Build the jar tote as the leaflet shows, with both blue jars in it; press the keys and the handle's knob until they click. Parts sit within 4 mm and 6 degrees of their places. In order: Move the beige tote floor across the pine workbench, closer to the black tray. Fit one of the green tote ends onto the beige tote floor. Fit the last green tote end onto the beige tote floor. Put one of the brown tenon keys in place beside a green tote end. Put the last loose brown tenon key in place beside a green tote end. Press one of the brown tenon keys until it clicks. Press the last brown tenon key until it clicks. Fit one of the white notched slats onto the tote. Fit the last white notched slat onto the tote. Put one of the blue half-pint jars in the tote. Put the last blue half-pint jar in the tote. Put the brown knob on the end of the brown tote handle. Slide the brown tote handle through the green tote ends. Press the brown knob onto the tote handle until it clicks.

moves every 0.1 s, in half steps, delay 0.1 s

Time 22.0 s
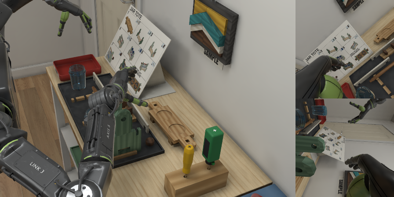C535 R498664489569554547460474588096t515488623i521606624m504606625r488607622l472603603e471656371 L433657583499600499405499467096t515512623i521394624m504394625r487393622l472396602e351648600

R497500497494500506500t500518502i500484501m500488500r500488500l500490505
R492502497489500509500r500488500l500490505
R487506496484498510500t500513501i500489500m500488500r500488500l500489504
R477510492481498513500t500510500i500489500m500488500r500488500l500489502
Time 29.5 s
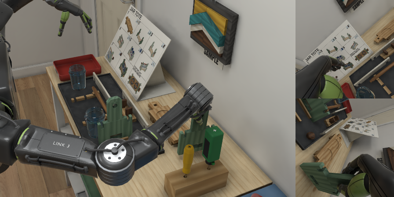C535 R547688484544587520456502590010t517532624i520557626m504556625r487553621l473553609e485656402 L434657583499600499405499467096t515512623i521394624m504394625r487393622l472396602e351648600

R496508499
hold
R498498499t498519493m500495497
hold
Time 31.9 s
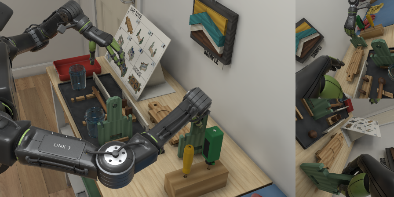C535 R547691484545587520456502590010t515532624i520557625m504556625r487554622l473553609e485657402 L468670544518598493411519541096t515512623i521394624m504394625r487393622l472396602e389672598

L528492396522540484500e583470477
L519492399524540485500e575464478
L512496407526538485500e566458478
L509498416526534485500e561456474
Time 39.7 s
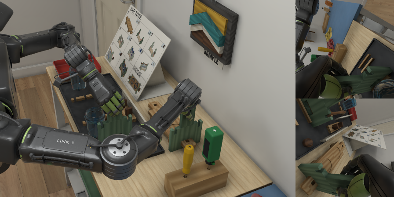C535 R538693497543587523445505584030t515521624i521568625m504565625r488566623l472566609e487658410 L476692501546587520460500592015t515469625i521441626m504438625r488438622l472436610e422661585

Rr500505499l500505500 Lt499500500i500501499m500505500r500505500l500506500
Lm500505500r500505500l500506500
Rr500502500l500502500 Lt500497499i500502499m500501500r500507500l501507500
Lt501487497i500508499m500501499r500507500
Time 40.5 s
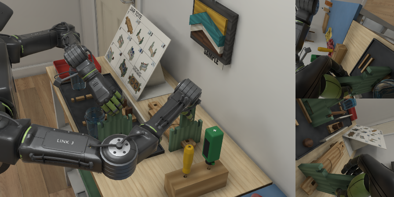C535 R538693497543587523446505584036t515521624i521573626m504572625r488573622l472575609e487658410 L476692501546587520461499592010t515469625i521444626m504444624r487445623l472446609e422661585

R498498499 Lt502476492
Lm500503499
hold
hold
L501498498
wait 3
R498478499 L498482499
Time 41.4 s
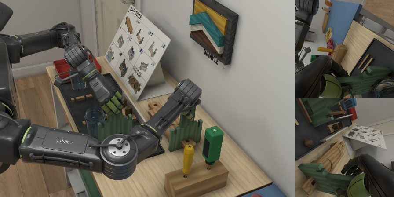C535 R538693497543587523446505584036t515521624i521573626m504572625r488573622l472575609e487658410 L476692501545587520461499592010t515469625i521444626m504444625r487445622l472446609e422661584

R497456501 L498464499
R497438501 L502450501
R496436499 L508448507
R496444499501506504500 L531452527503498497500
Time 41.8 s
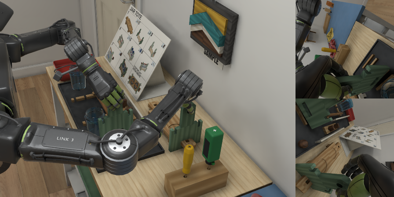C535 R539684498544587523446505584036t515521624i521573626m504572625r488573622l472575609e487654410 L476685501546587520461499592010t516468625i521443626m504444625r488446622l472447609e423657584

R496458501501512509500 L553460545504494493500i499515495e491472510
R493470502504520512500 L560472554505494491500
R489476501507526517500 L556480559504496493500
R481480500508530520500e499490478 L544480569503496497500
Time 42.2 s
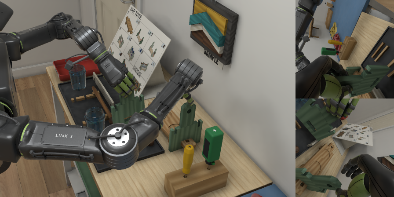C535 R538676498540589520455499589036t515521624i521573626m504572625r488573622l472575609e487650411 L488678511548584524458498591010t517468625i522443627m504444625r488446622l472447609e421652586

R473484499508530520500 L531478584
R465488499506530519500 L526476593499500502500t499477492i498515494l501501500
R462494500506530519500 L526476595
R464498501508530520500 L530476594499500502500
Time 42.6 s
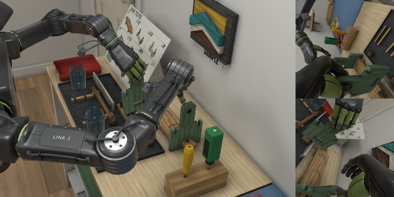C535 R532674498531594517478490597036t515521624i521573626m504572625r488573622l472575609e486648405 L495674530548584525457498590010t517468625i522443627m504444625r488446622l473447609e414651591

R465502499508530520500 L534482595499500504500
R466506499508530520500 L535498592499502504500
R468506502508530520500e494494481 L535516585499502504500
R470508503506530521500e495492484 L531538565
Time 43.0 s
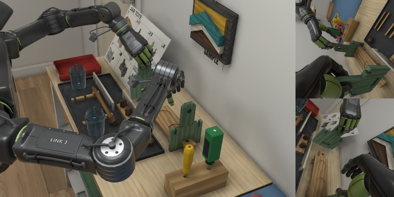C535 R524675498521596516503483598036t515521624i521573626m504572625r488573622l472575609e485648399 L503672550546586523458498591010t516468625i522443627m504444625r488446622l473448609e409651594

R472508503506530521500e497492491 L525558540501500503500
R472510501508530521500 L516564514e506522496
R472510501508530520500 L511556499
R472510503508530520500 L504542493t498477492i498516493m501502499
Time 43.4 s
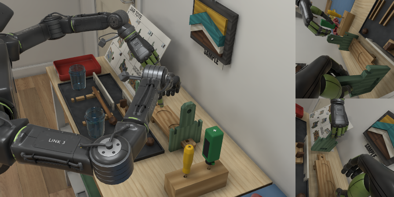C535 R518678499511598517528480594036t515521624i521573626m504572625r488573622l472575609e484647396 L508685557544587523458497591010t516468625i522443627m504444625r488446622l473448609e410656593

R469514504506530521500 L501534492
R468512506506530521500 L499516496
R466514506508530520500
R464516507508530520500
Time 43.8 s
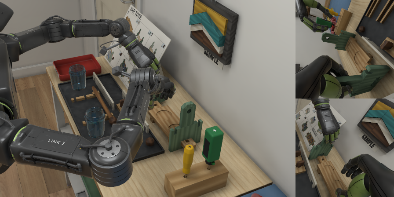C535 R512681500501598521551482584036t515521624i521573626m504572625r488573622l472575609e484647395 L509691557544587523458497591010t516468625i521444626m505444625r488446622l473448609e410659593

R461516508506530521500
R461514510506530521500
R461514510508530520500 L499496497
R461514508508530520500
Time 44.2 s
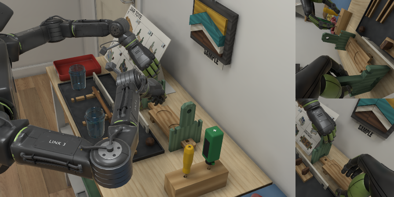C535 R504685502493596526572487569036t515521624i521573626m504572625r488573622l472575609e484649395 L509691557544587523458497591010t516468625i521444626m505444625r488446622l473448609e410659593

R463514509506530521500
R470510507506528521500
R475508504506526519500
R485504501504522512500
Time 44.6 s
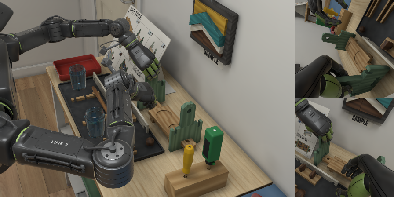C535 R497687504486593534586495550036t515521624i521573626m504572625r488573622l472575609e485652398 L509691557544587523458497591010t516468625i521444626m505444625r488446622l473448609e410659593

R492502499502514507500
R496500499501506504500
hold
hold
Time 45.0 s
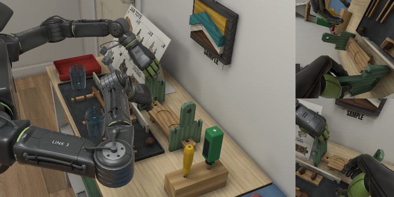C535 R496688505485592536591498542036t515521624i521573626m504572625r488573622l472575609e485653399 L509691557544587523458497591010t516468625i521444626m505444625r488446622l473448609e410659593

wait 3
R499498497
Lt498478492m500501500
hold
R499498497
hold
Rt500499500i500501500
Rt499492501i498510501m500491494r500495498l500499500
Rt499480501i496522501m501475477r501478485l503485496
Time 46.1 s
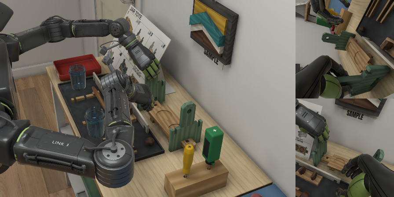C535 R496688505485592536591498542036t515521624i521573626m504572625r488573622l472575609e485653399 L509691556544587523458497591010t516469625i521444626m505443625r488446622l473448609e410659593

Rt500474500i495524499m502475463r502468464l507467480
Rt501477498i496521497m501484461r502475456l506467462
Rt501486497m501495477r501492465l505484461
Rm501500489r501499485l500498476
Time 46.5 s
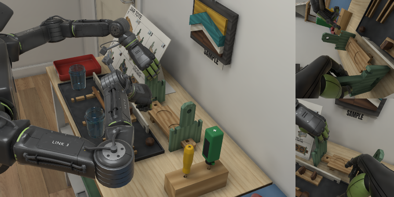C535 R496688505485592536591498542063t515494625i516600625m506544587r490540585l479542587e485653399 L509691556544587523458497591010t516469625i521444626m505443625r488446622l473448609e410659593

Rm500500495r500500496l500501488
Rm500500497r500500498
Rr500501496l500500497
hold
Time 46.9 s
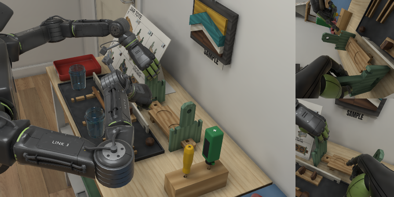C535 R496688505485592536591498542071t515488623i515605624m506543575r490539569l479539561e485653399 L509691557544587523458497591010t516469625i521444626m505443625r488446622l473448609e410659593

hold
hold
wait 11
Rt500516502i500485502 L499502497499504502500
Rt500518502i500483502 L499508496501506503500
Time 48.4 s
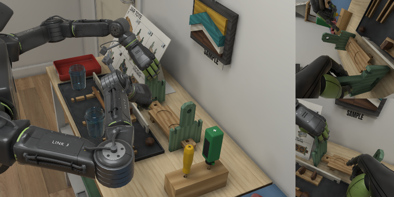C535 R496688505485592536591498542071t515488623i515605624m506543574r490540566l479539560e485653399 L509691556544587523458497591010t516469625i521444626m505443625r488446622l473448609e410659593

Ri500486501 L499510496501506503500
Rt500511500i500490500 L499508496501506503500
Rt500512500i500490500 L499502496
Rt500512499i500491499
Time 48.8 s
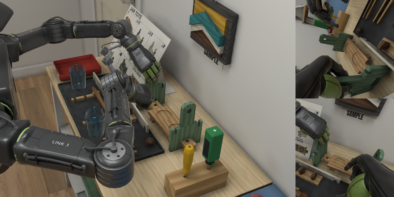C535 R496688505485592536591498542043t515507625i515586626m506543574r490540566l479539560e485653399 L509693556543587522462496592010t516469625i521444626m505443625r488446622l473448609e411660592

Rt500510499i500489499
Rt500508500i500495500
Rt500502500i500496500
Rt500502500i500496500
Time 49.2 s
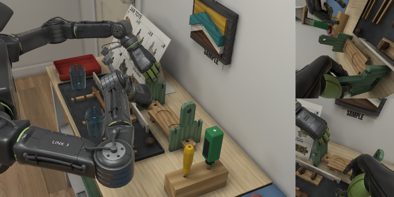C535 R496688505485592536591498542023t515521624i515574625m506543574r490540566l479539560e485653399 L509693556543588522463496593010t516469625i521444626m505443625r488446622l473448609e411660592

Ri500497500
Rt499500500i500499500
Rt500504499i500495499 L499498497
Rt500499500i499500500 L500498494502500501500
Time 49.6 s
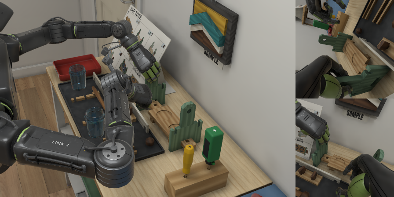C535 R496688505485592536591498542020t515522624i516571625m506543574r490540566l479539560e485653399 L509693556543588522463496593010t516469625i521444626m505443625r488446622l473448609e411660592

Rt500506499i500494499m500500499r500500499l500500499 L501498490
Rt501512498i501488498m500500497r500500497l500500497 L504496489
Rt500502500i500497500m500501500r500500499l500499500 L504496487
Rt499495501i499506501m500500501r500500501l500500501 L506496483
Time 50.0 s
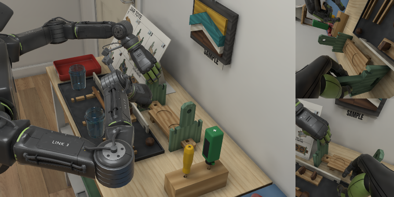C535 R496688505485592536591498542007t516531623i516561624m506543572r490540564l479539558e485653399 L510694554543588522463495593010t516469625i521444626m505443625r488446622l473447609e413660591

Rm500500502 L506498481
Rt500496501 L508496477
L511496474
L511496472
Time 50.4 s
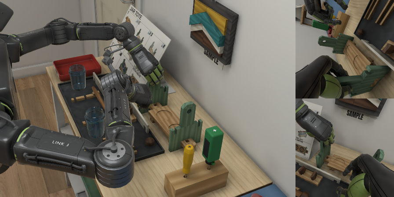C535 R496688505485592536591498542018t515524624i515569625m506543574r490540566l478539559e485653399 L512694550543588522463495593010t515469625i521444626m505443625r488446622l472447609e415660590

L511496474
L511496474
L508496477
L502496486i499517493r501504498l500501500
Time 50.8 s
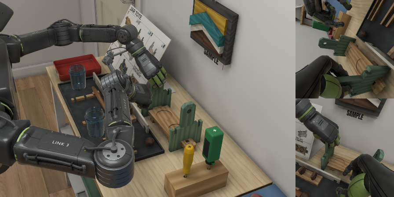C535 R496688505485592536591498542018t515523625i515570625m506543574r490540566l478539559e485653399 L515694545543588522462495593010t515469625i521444626m505443625r488446622l472447609e419660587

hold
hold
hold
hold
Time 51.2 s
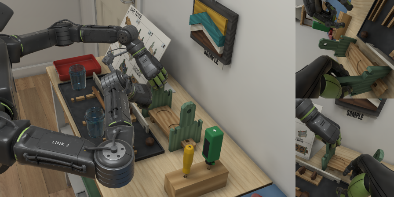C535 R496688505485592536591498542018t515523625i515570625m506543574r490540566l478539559e485653399 L515694544543587522462495593010t516469625i524445626m505444625r488446622l472447610e420660586

L498496499500498500500
hold
L499496497500496500500
hold
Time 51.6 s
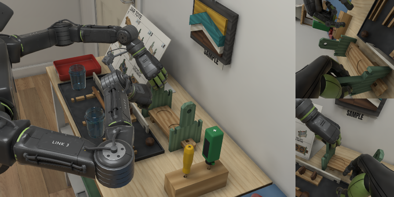C535 R496688505485592536591498542018t515523625i515570625m506543574r490540566l478539559e485653399 L515694544543588523461495592010t515470625i524445626m505444625r488446622l472447610e420660586

L499496497500498500500
hold
hold
L496496499498498499500t500477492i496516493r500503498l501502499
hold
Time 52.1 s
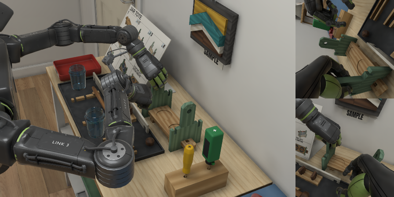C535 R496688505485592536591498542018t515523625i515570625m506543574r490540566l478539559e485653399 L515694544542588523460495591010t515470625i524445626m505444625r488446622l472447610e420660586

L498496499501498498500
L499496497501498498500
L499496497500496500500
hold
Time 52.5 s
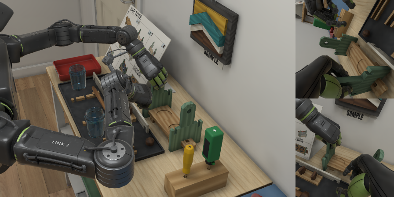C535 R496688505485592536591498542018t515523625i515570625m506543574r490540566l478539559e485653399 L515694544543587524458496591010t515469625i522445626m505444625r488446621l472448609e420660586

hold
L497496495501498498500
Lr500502499l502502499
L499496497
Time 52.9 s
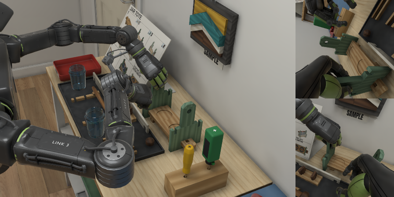C535 R496688505485592536591498542018t515523625i515570625m506543574r490540566l478539559e485653399 L515693544542587525457496590010t515470625i522445626m505444625r488446621l472447609e420660586

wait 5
L497496497l501501499
hold
hold
Lt501477492l500501500
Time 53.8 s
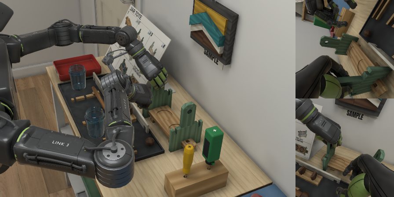C535 R496688505485592536591498542018t515523625i515570625m506543574r490540566l478539559e485653399 L515693543542587525456496590010t515469625i522445626m505444625r487445621l473447609e420660586

hold
L498496499498500499500
hold
L498496499500502500500
hold
L499496497500502500500
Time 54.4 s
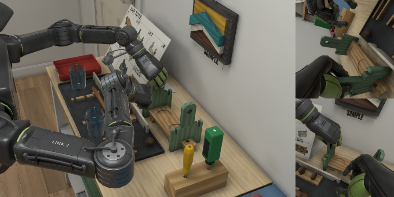C535 R496688505485592536591498542018t515523625i515570625m506543574r490540566l478539559e485653399 L515693544542587524457496590010t515469625i522445626m505444625r487445621l473447609e420660586

hold
L498498499498502499500
hold
L498496499500502500500
